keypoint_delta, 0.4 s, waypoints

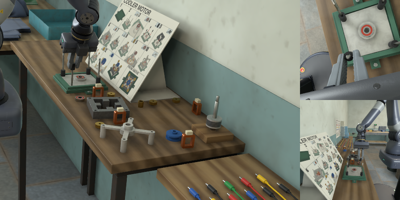R -199 527 1570, -20 90 39, 89 0 46, 14. Camera 1442, 4 37 93, 99 -10 0

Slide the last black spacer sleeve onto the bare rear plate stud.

R500550499513499508488499495
